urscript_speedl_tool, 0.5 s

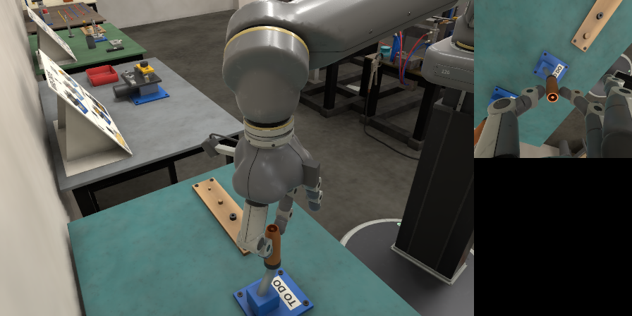R 32 388 372, 3 100 4, 53 -4 85, 26, tips 0 -27 175, 30 99 175, 0 22 177, -30 94 176. Camera 561, -3 55 83, 100 6 0

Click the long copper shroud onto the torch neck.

speedl(in_tool([-0.002, 0.006, -0.088, 0.00, 0.00, 0.00]), a=5)
rq_move(157)
set_thumb([0.000, -0.027, 0.002])
set_index([0.000, 0.048, -0.035])
set_middle([0.000, 0.032, 0.000])
set_ring([0.000, 0.059, -0.035])
